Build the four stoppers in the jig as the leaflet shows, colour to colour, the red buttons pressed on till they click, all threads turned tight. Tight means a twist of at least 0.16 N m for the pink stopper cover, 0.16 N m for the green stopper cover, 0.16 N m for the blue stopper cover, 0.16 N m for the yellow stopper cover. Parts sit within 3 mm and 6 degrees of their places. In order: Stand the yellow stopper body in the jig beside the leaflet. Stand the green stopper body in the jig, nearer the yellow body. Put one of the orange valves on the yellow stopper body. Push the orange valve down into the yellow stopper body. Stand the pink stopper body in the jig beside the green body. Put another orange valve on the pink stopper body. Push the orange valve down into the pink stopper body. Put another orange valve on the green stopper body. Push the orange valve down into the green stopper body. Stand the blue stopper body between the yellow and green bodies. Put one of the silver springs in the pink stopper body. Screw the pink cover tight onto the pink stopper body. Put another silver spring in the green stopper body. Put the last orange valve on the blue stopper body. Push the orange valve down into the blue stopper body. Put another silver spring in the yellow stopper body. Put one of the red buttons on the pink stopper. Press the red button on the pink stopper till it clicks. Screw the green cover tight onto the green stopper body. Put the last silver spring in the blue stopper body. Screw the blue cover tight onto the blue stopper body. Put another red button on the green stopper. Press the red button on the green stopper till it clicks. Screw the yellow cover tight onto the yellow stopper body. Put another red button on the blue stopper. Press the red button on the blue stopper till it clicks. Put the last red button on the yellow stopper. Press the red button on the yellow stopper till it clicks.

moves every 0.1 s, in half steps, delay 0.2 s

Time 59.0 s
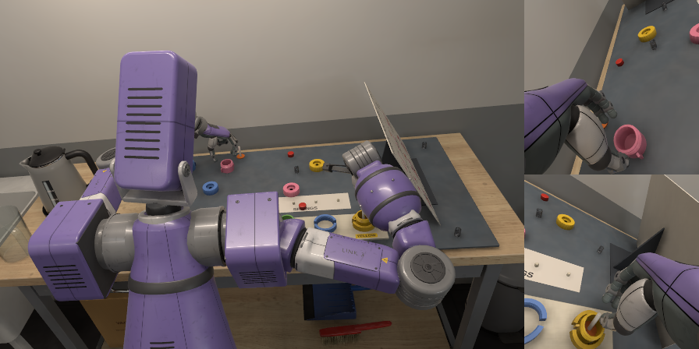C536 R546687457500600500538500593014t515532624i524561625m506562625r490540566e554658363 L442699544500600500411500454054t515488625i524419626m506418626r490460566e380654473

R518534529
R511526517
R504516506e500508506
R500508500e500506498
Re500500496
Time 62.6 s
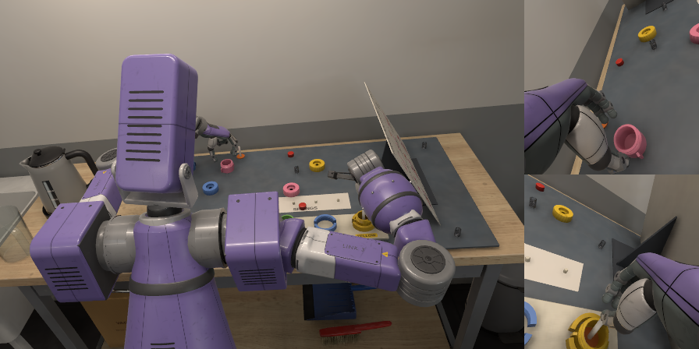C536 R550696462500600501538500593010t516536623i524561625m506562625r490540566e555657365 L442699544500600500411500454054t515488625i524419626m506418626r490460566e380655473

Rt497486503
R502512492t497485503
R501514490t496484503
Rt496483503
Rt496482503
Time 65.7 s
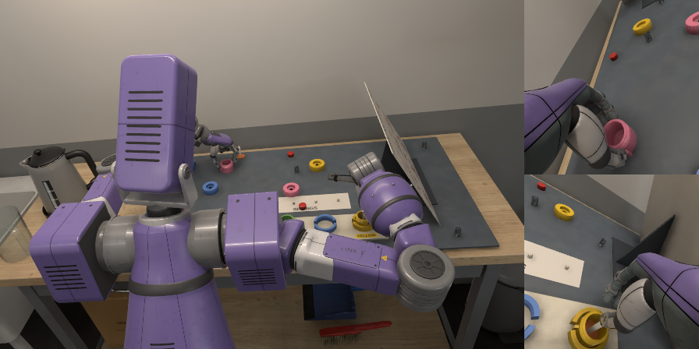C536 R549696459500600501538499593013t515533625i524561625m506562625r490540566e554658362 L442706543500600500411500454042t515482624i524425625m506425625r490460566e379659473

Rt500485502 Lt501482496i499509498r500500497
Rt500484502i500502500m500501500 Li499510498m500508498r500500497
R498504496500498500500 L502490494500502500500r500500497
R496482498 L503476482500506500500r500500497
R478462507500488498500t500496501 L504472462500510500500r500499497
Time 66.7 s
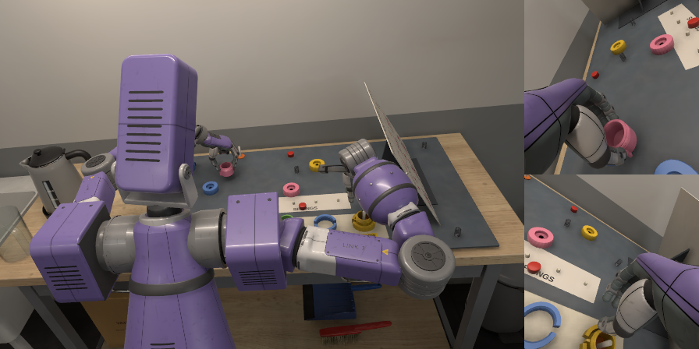C536 R538688463500600500514500599020t515528625i524563625m506563625r490540566e556656367 L445700527500600501405501469037t515480624i524427625m506428625r490459558e369657471

R400488537500438502500 L526488388498530500500
R398492539500436502500 L524490385498528500500
R400496539500436500500 L522494387498524500500e484496495
R400498537500438500500 L522496389498522500500e488492497
R404502537500442500500 L528498386498522500500e500496500
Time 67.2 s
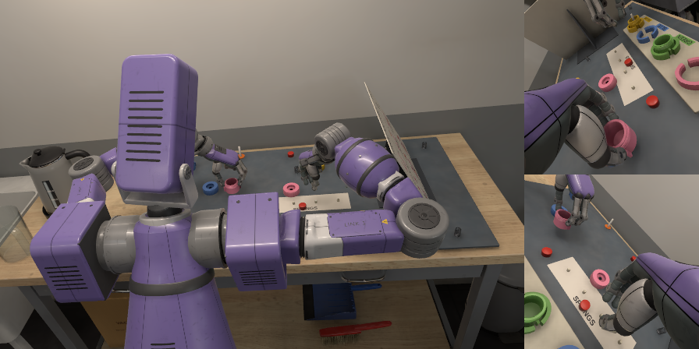C536 R513684472500600500462500593017t515530625i524563625m506563625r490540566e560651387 L451697500500600501400500494037t515480624i524427625m506428625r490458556e361657469

R418506532500450502500 L534498392498520500500e514500505
R435514525500460502500 L541500400498516500500e526498509
R455522516500472500500 L542504414498514500500e535500510
R474518509502484500500 L537506432498512500500e532502508
L527510451498508500500e528504507
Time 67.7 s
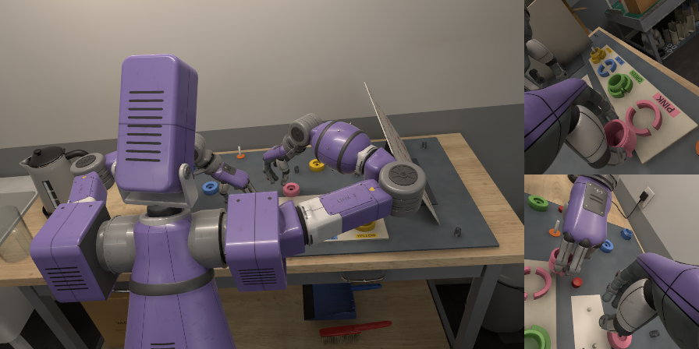C536 R488686482501600500420501560017t515530625i524563625m506563625r490540566e557646412 L460696469500600501401500513037t515480624i524427625m506428625r490458556e362655470

R500502500 L517508471500504498500
L507506488
hold
hold
hold
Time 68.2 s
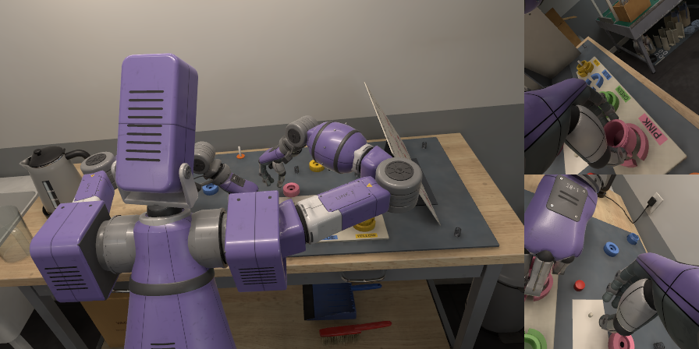C536 R486688482501600500418500557017t515530625i524563625m506563625r490540566e556646415 L466698459500600500402500518037t515480624i524427625m506428625r490458556e369656471

L500502500
L500506500
L500510502
L500512502
L500512500
L500512500
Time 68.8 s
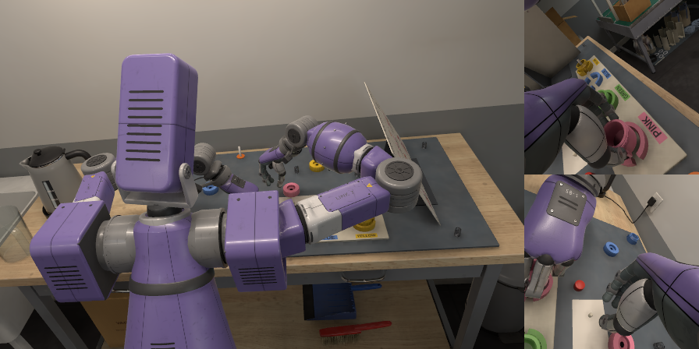C536 R486688482501600500418500557017t515530625i524563625m506563625r490540566e556646415 L466700459500600500402500518037t515480624i524427625m506428625r490458556e368657471

L500512500
L500512500
L500510500
L500510500t502483496r500499500
L500510500
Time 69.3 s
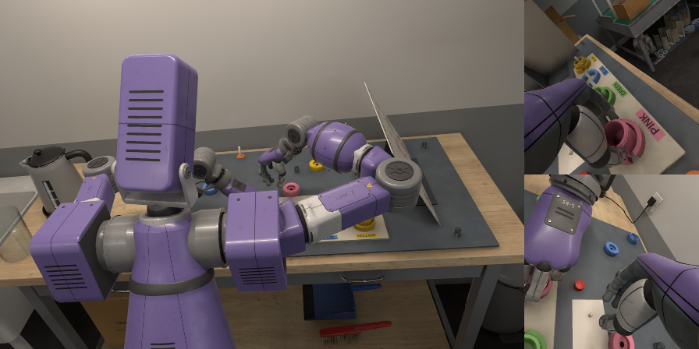C536 R486688482501600500418500557017t515530625i524563625m506563625r490540566e556646415 L466703459500600500402500518037t515480624i524427625m506428625r490458556e368659471

hold
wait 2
Lt501490498i500505499m500504499
L500498500t500499500i500501500m500501500
Lt500501500i500499500m500499500
Lt500501500i500498500m500498500
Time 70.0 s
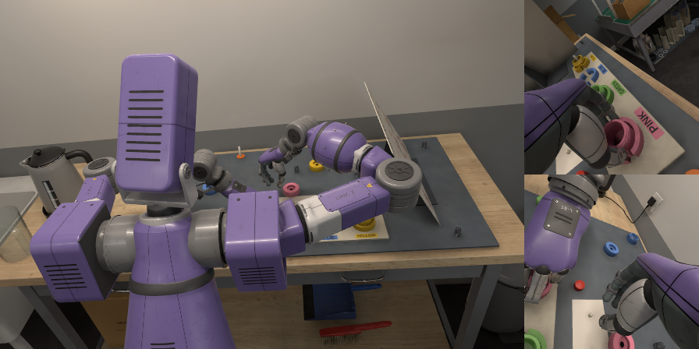C536 R486688482501600500418500557017t515530625i524563625m506563625r490540566e556646415 L466704459500600500402500518038t515480624i524427625m506428625r490457556e368660471

Lt500501500i500498500m500498500
L500496500t500502500i500497500m500497500
L498478500t500504500i500496500m500495500r500501503
L496458504t500502500i500498500m500497500r500501505
L485456529500502500500t500504500i500496500m500496500r500501505
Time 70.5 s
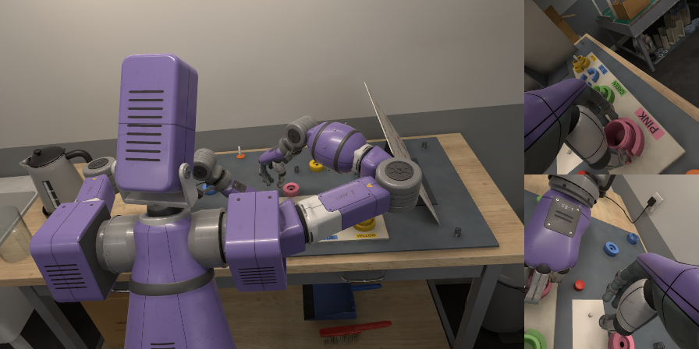C536 R486688483501600500418500557017t515530625i524563625m506563625r490540566e556646415 L466703459500600500402500518044t515483624i524423625m506424625r490457556e368659471

L473464555m500497500r500501505
L462474580500502500500r500501504
L455484594500502502500r500501504e474494493
L449492603e476496493
R496498500 L449494603500500500500e484500495
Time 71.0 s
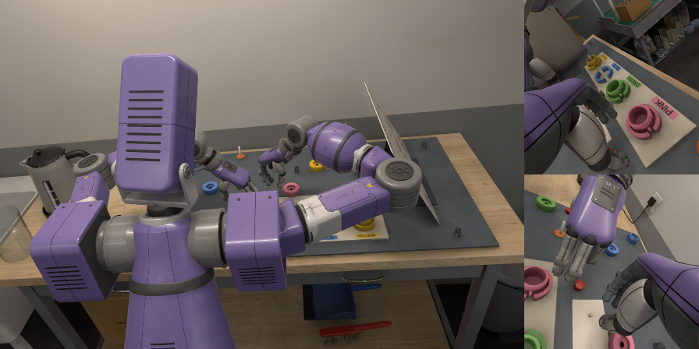C536 R486688482501600500418500557017t515530625i524563625m506563625r490540566e556646415 L459694473500600500402500520053t515487624i524419625m506419625r490459564e364656470

R480494497500496500500 L445498605500498500500
R460492494500490500500 L443500603500494500500
R439494491498484500500e486486541 L441502601500488500500
R425500490498480500500e477484553 L439504599502482502500
R409502487500476500500e469484564 L435504599502478502500
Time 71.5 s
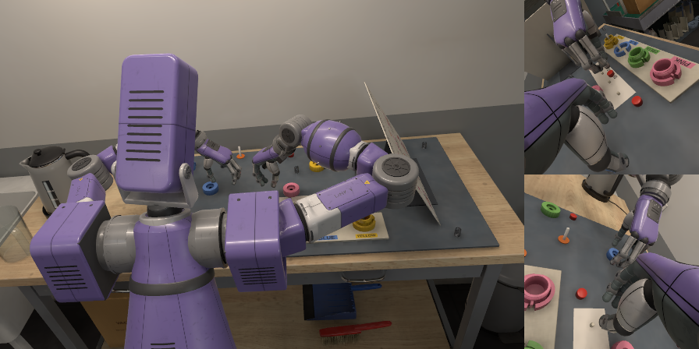C536 R480687482501600500415500553017t515530625i524563625m506563625r490540566e555645418 L444693501501600499401501517054t515488624i524419625m506419625r490459566e360656469

R397506483500472500500e460488574 L433506598502474502500
R391508484500470502500e448488581 L431506594502468500500
R387510484500470502500 L427508592502462500500
R389512484500472500500 L426508588500460502500
R391516482500472500500 L428512586500460502500t500499500
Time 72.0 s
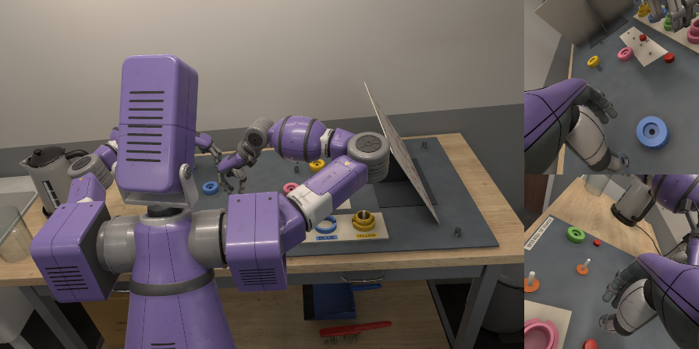C536 R454688478501600500405501530017t515530625i524563625m506563625r490540566e545641436 L426694528500600499400500493054t515488624i524419625m506419625r490459566e361656469

R401518485500474502500e423500566 L434512578502460502500t501494500i499503500m500503500r500500499
R417522488500478502500e433504552 L441512565502464500500t501491500i499504500m500504499
R441526491500484502500e452508535 L455514550502474500500t500495500i500503500m500503499
R464528494500490502500 L470516536502482502500t500502500i500499500m500499500
R484516497 L487508519502490502500t500507500i500497500m500497501r500500501
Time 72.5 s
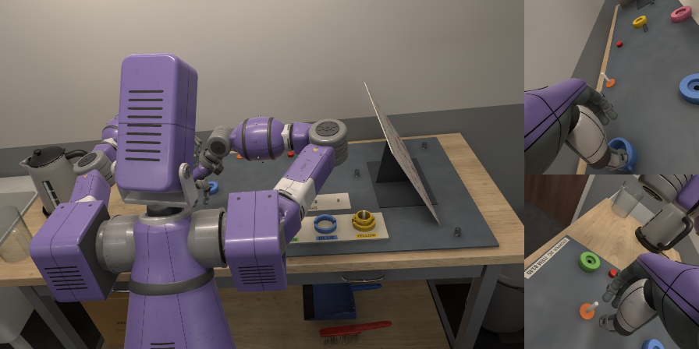C536 R427693474501600500400501507017t515530625i524563625m506563625r490540566e525641456 L407698548501600499409500459044t515481624i523422625m506422625r490459565e365654471

R496506498 Lt500506500i500497500m500497501
Lm500498500
L500500500
R500502500
R500508496
R501514490
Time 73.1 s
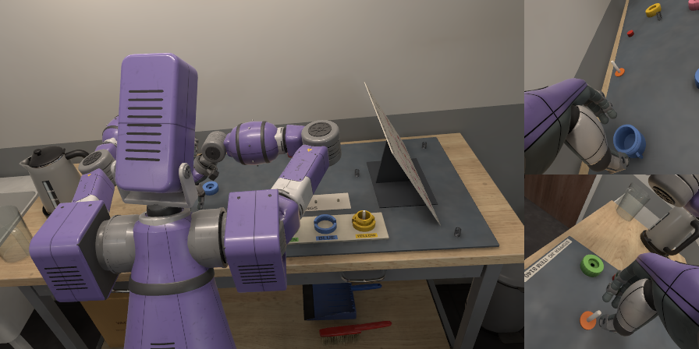C536 R424696473500600500400500504017t515530625i524563625m506563625r490540566e521642459 L405699551500600500411500453053t515487624i524419625m506419625r490459566e368654471

R502526492
R500534498t500503500i500498500m500498500
R500526500t500505500i500495500m500496500
R500516500t500505500m500496500
Rt500505500i500495500m500496500
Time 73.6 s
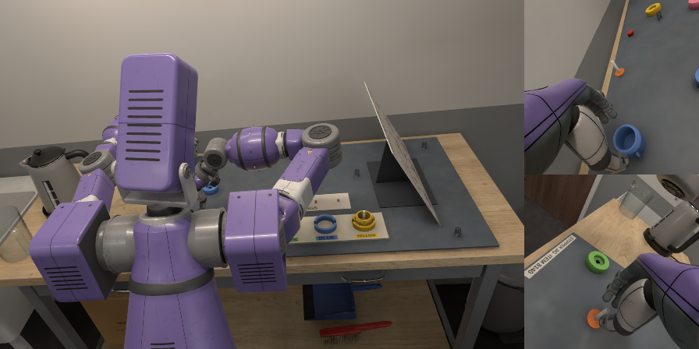C536 R424701472500600500400500504016t515531625i524562625m506562625r490540566e521645459 L405699551500600500411500454053t515487624i524419625m506419625r490459566e368654471

R500502500t500505500i500495500m500496500
Rt500505500i500495500m500496500
Rt500506500i500495500m500496500
Rt500502500i499496500m500495500
Rt500505498i499498499m500499499
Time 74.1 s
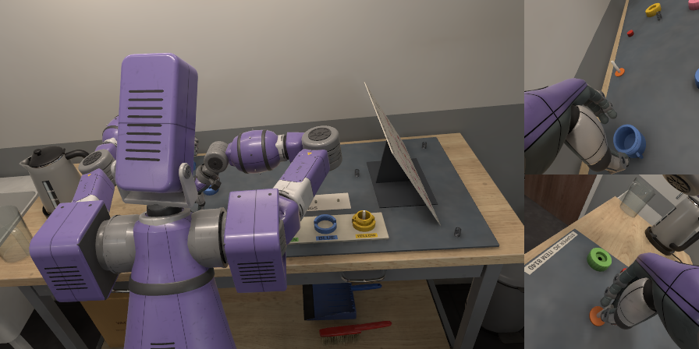C536 R424703472500600500400500504001t515538625i524555626m506556625r490540566e521647459 L405699551500600500411500454053t515487624i524419625m506419625r490459566e368654471

R500496500t500506498r500500497
R504480500t500508498i499498499m500498499
R512460497i499497499m500496499r500500497 L500500502
R532454490i499496499r500501498
R553456483e546478466
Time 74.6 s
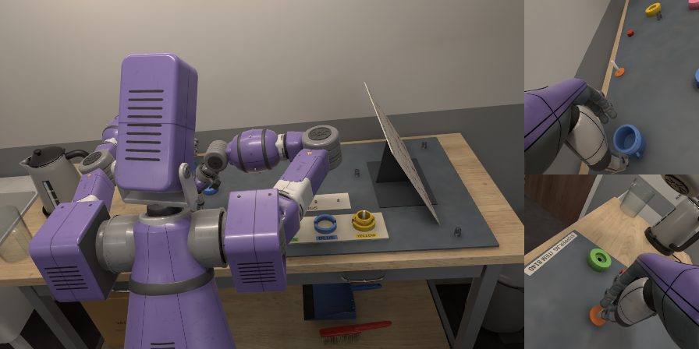C536 R424702472500600500400500504000t515541625i524553626m506555625r490540564e521646459 L405699551500600500411500454053t515487624i524419625m506419625r490459566e368654471

R577462478e567482446
R593468473
R603474471
R603486471
R599494471
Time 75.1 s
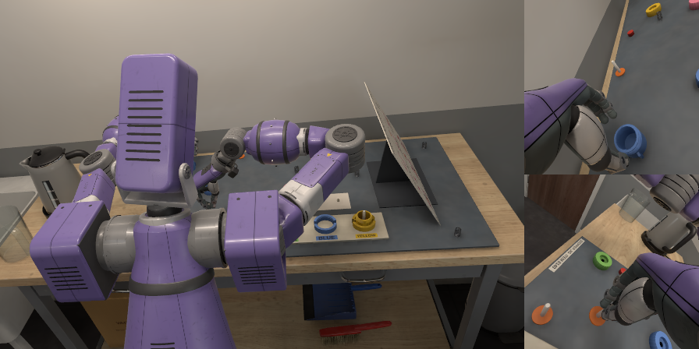C536 R441690467500600500400500504000t515541625i524553626m507555626r490541562e536642446 L405699552500600500411500454053t515487624i524419625m506419625r490459566e369654471

R583502476
R559514483
R536522490
R516516495
R504506500500500498500 L500500500
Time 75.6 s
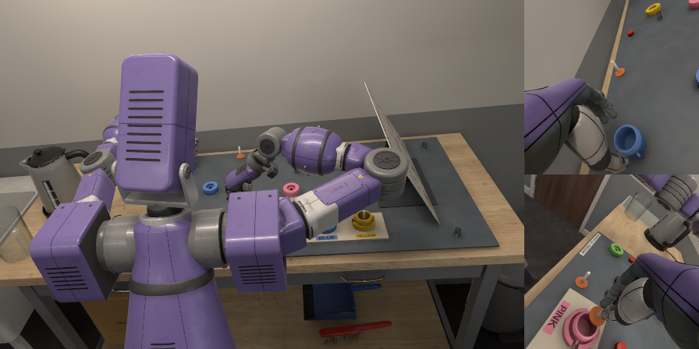C536 R464689460499600500400499504000t515541625i524553626m507555626r490541562e552646424 L405699552500600500411500454053t515487624i524419625m506419625r490459566e369654471

hold
hold
hold
R500502500
R498504498
R498508498e500494500
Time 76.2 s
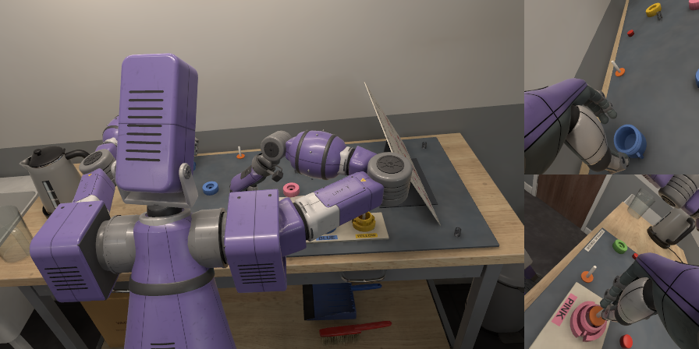C536 R466692459500600500400500504000t515541625i524553626m507555626r490541562e553647422 L405699552500600500411500454053t515487624i524419625m506419625r490459566e369654471

R500510500
R500512500
R500510500
Rt501506498i500498499r500500499
R500504500
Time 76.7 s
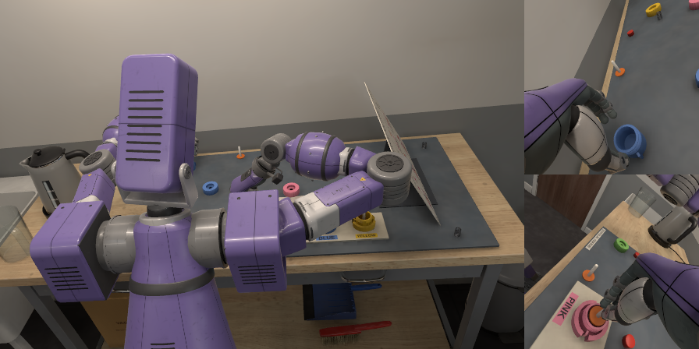C536 R466694459500600500400500504000t515541625i524553626m507555626r490541562e553647422 L405699552500600500411500454053t515487624i524419625m506419625r490459566e369654471

hold
hold
R500500500
hold
hold
hold
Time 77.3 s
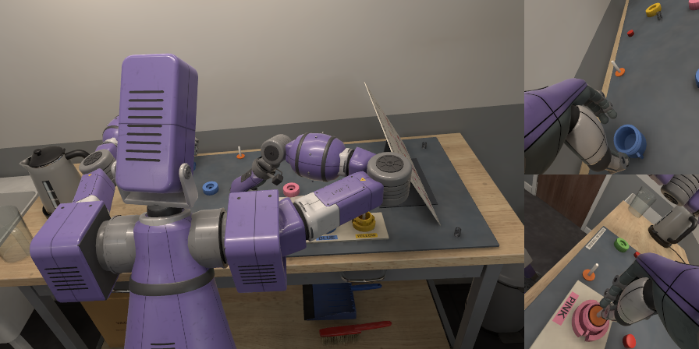C536 R466694459500600500400500504000t515541625i524553625m507555626r490541561e553647422 L405699552500600500411500454053t515487624i524419625m506419625r490459566e369654471

Rt500506498i499497499
Rt500503499i499499500m500499499r500500501
Rt500496499i500504500m500503499r500499503
Rt500492500i501508500m500506500r500499505
Rt500491500i500508500m500506500
Ri499506500
Rt500498500i499502500
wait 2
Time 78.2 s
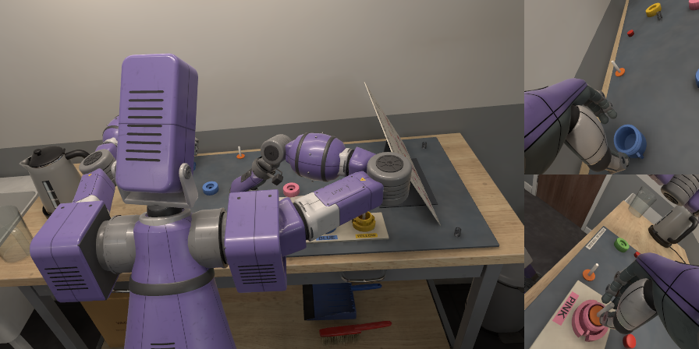C536 R466694459500600500400500504013t515532624i524561626m507561625r490540566e553647423 L405699552500600500411500454053t515487624i524419625m506419625r490459566e369654471

hold
R500480500
R498464500
R490468499
R480484499
R474496501
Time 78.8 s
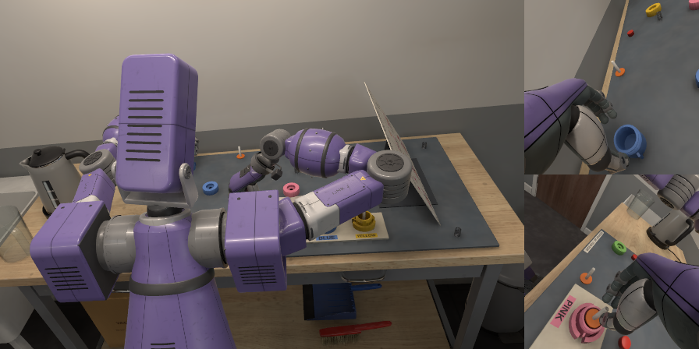C536 R466689459500600500400500504014t515532624i524562625m507562625r490540566e553646423 L405699552500600500411500454053t515487624i524419625m506419625r490459566e369654471

R476502501
R486508501
R496512500
R500512500
R500512500
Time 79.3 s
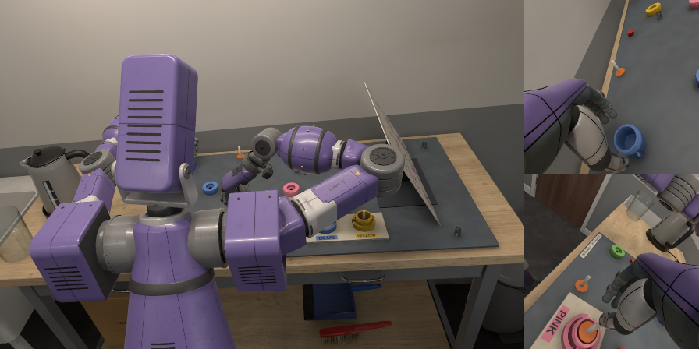C536 R461689459501600500400501504014t515532624i524562625m507562625r490540566e550645428 L405699552500600500411500454053t515487624i524419625m506419625r490459566e369654471

R502516500t499499500
R502520500
R502520500t499497501
R502518500t499496501
Rt499495501
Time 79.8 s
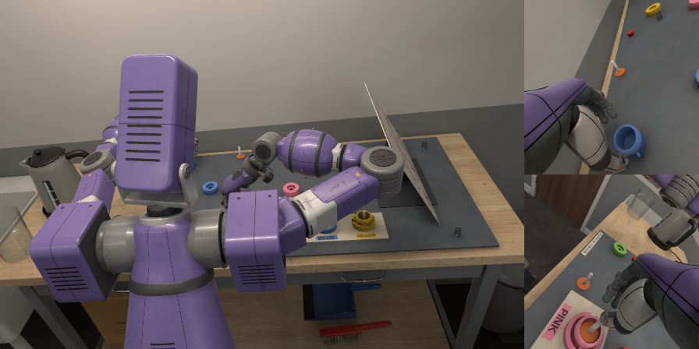C536 R461692459500600500400500504011t516535624i524562625m507562625r490540566e551646428 L405699552500600500411500454053t515487624i524419625m506419625r490459566e369654471

hold
Rt498495501
hold
R502506500t498495501
R502510500
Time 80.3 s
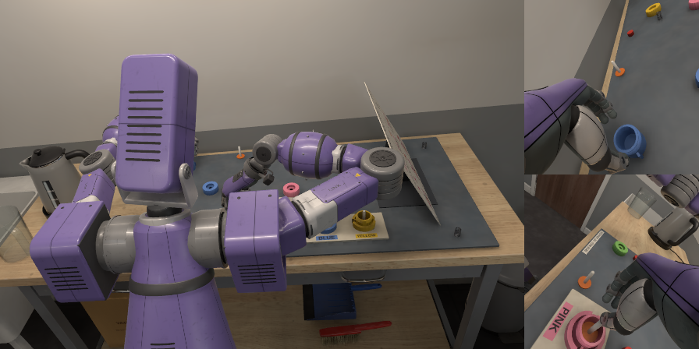C536 R461694459500600500400500504013t515534624i524562625m507562625r490540566e551647428 L405699552500600500411500454053t515487624i524419625m506419625r490459566e369654471

R502514500t499495501
R502516500t500496501
R502514500t500497501
R502514500t500499501
R502516500t501500501
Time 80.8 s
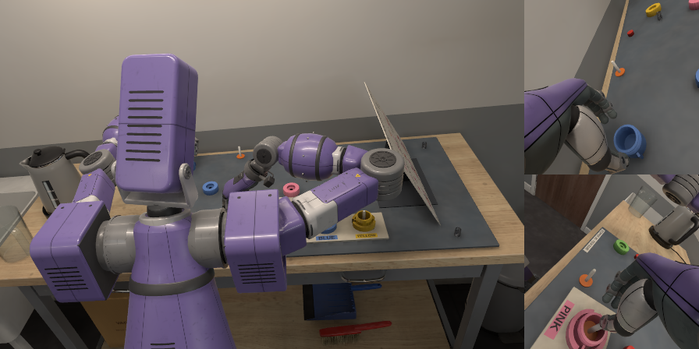C536 R461696459501600500400501504017t514530625i524562625m507562625r490540566e551647428 L405699552500600500411500454053t515487624i524419625m506419625r490459566e369654471

hold
Rt500499500
Rt500499500
hold
R500508500
R500494500t500499500e504492496
R496476498500496502500t500498500i500501500m500501500
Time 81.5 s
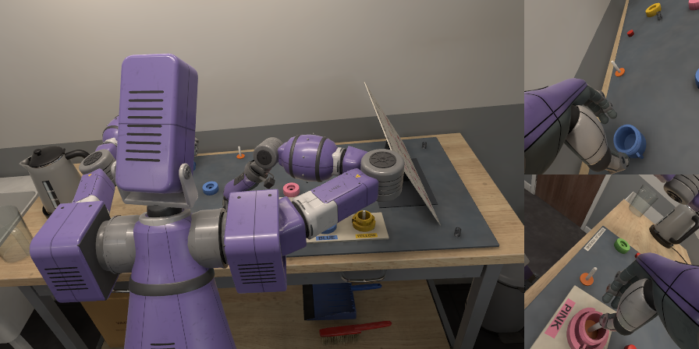C536 R461696459501600500400501504015t515532625i524562625m507562625r490540566e551648428 L405699551500600500411500454053t515487624i524419625m506419625r490459566e369654471

R482464491500488502500t500499500
R465466482500476502500
R449482477500464500500t500501500
R439500473500458500500
R441514473498458500500e449500567
